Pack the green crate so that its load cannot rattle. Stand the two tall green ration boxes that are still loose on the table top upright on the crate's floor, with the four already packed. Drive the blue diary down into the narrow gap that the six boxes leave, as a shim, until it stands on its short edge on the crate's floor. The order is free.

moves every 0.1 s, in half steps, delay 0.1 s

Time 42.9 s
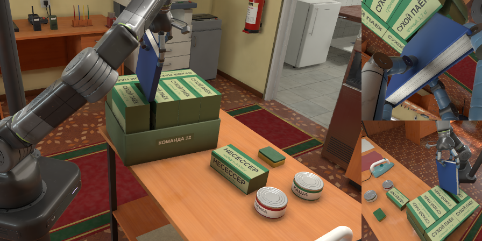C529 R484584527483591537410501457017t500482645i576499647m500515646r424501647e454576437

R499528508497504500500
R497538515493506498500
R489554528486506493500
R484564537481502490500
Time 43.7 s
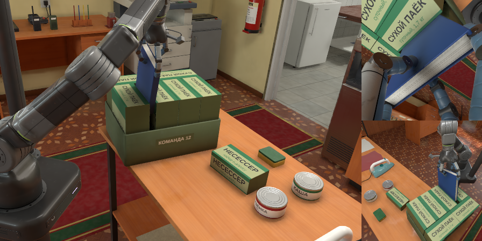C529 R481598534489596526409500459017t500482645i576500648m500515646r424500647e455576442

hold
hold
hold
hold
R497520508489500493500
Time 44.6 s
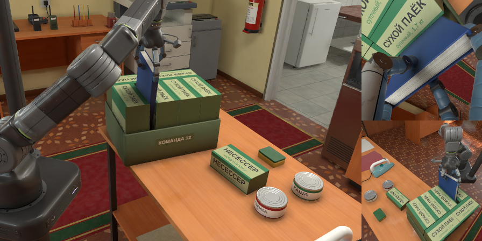C529 R480605538492598518409500459017t500482645i576500648m500515646r423500647e455576446

R488570526475500487500
R488572523478500490500
R490572519482500492500
R493572516485500492500t500523487i450503498m499464474r550504498
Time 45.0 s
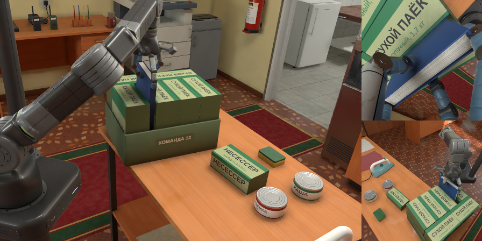C529 R478616542497600508409500459017t500482645i576500648m500515646r423500647e455577452

R492570515486498493500
R493564514489498493500
R493556511490500495500
R495540507
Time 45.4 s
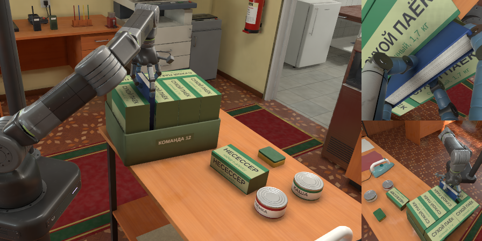C529 R476627545499600503409500459017t500482645i576500648m500515646r424500647e457580455

hold
hold
hold
hold
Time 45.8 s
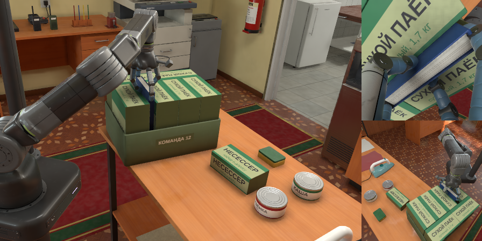C529 R476630546500600502409500459017t500482645i576500648m500515646r423500647e457580456

R499506498496500498500t500515492i468502502m499476486r530503503
Rt500506497i487501502m500490495r513501502
Rt500499500i501500500m500500501r499500500
R500504500496500498500t500499500i501500500m500501500
Rt500499500i502500501m500502500r499500501
R500502500t500499500i502500501m500502499r499500501
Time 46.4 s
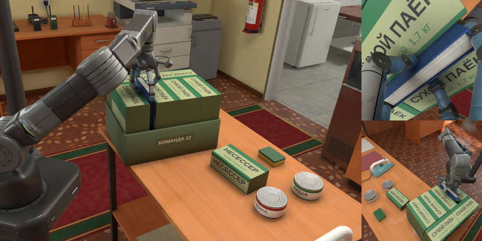C529 R476630545500600501409500459022t500479646i578500647m500517647r421500647e457580457

Rt500493500i504500501m500507500r496500501
Rt500480500i505501500m500518500r494500500
Rt500475501i505501499m500523501r494500500
Rt500472501i504501498m500528501r496500499
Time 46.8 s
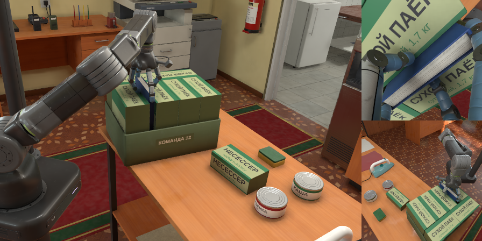C529 R476630545500600500409500459046t500466646i585500648m500528646r414500647e457580457

R500490500t500472500i501500499m500533501r500500499
R500470500t500475500m500534500r502500500
R498444504505500503500t500478500m500530499
R493426516519500510500t500479499m500525498
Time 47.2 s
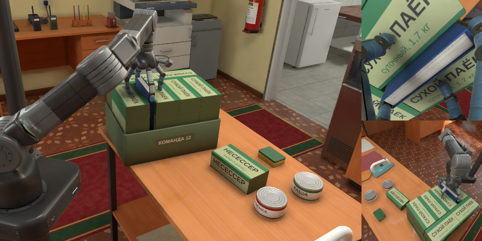C529 R476629545500600500409500459109t500435647i586500646m500561648r413500646e457580457

R487420534538500517500t500486499
R480426551555500524500t500493500
R477436559564500529500t500498500e532530449
R476446558566498531500
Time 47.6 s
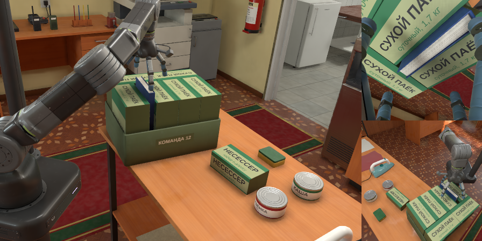C529 R474615552491597521409500459150t500414647i586500646m500586646r414500647e458580452

R479464549557500527500
R484498537543500519500
R488534523526500512500
R495558512514500507500
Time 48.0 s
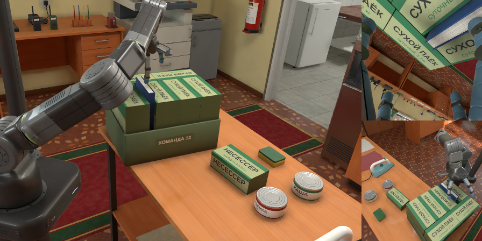C529 R470610560479585548409500459150t500414647i586500646m500586646r414500647e462586446

R498564504
R501558502
R500548500
R500542500
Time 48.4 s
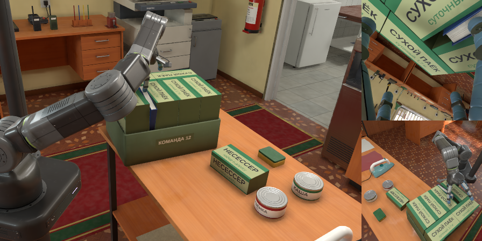C529 R469619562476581553409500459150t500414647i586500646m500586646r414500647e465591442

R502544499
R502546499
R502544499i507500498
Ri512500496
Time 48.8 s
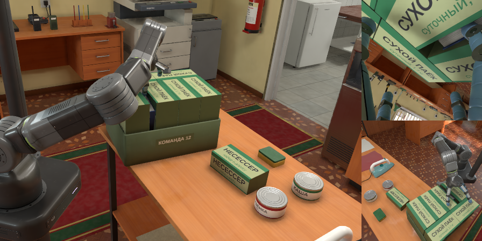C529 R469625562477582552409500459150t500414647i575500650m500586646r414500647e466593441

R502524499i519500494
Ri525500492
Ri522500491
Ri519499492
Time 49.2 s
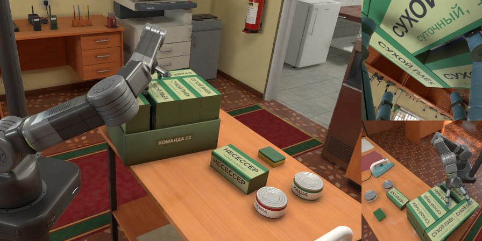C529 R469628562477582552409500459150t500414647i579500649m500586646r414500647e466593441

Ri520500491
R503496497i520500491
R503476497i521500490
R503450497i520500490
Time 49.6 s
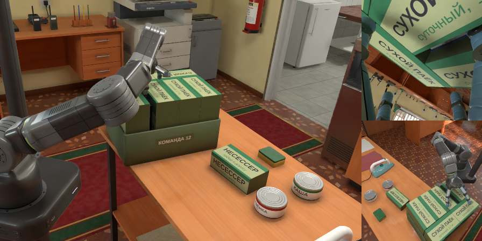C529 R470627562477582552409500459150t500414646i593500644m500586646r414500647e466593441

R500424500i505500497
R500410500i491500505
R500404500i487500507
R500404500i489500505
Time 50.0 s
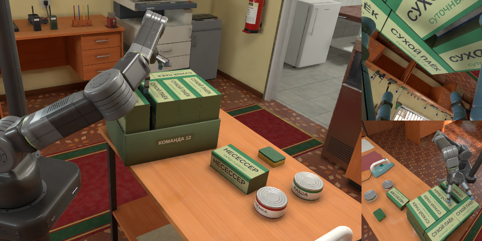C529 R470615562476582553409500459150t500414646i595500642m500586646r414500647e465590442

R499406498i493500503
R499420498i497500501
R500436500
R500460500
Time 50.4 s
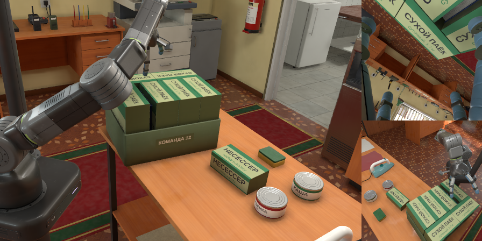C529 R470599562476582553409500459150t500414647i586500646m500586646r414500647e461584448

R500480500
hold
hold
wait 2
R500500500
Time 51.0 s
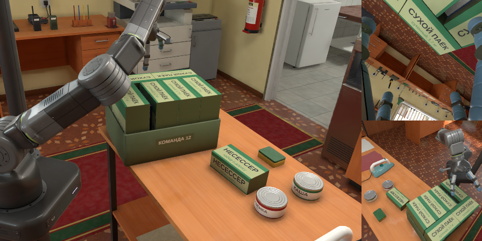C529 R469597562476582553409500459150t500414647i586500646m500586646r414500647e460583449

hold
hold
hold
hold
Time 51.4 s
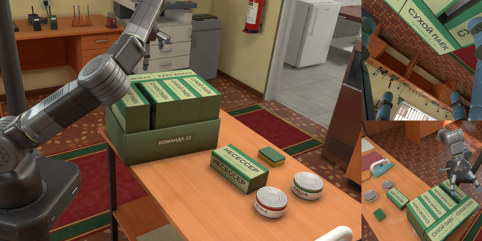C529 R469597562476582553409500459150t500414647i586500646m500586646r414500647e460583449

hold
hold
hold
hold
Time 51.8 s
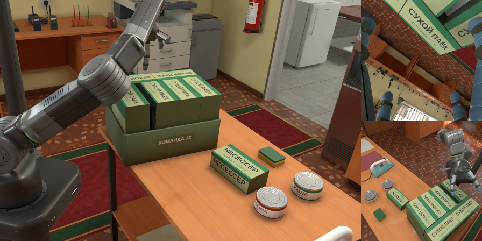C529 R469597562476582553409500459150t500414647i586500646m500586646r414500647e460583449

hold
hold
hold
hold
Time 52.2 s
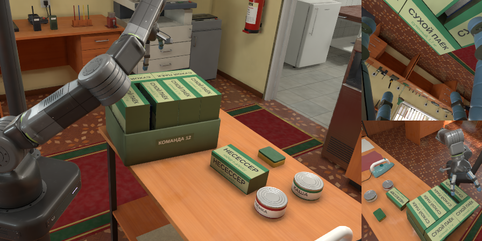C529 R469597562476582553409500459150t500414647i586500646m500586646r414500647e460583449

done
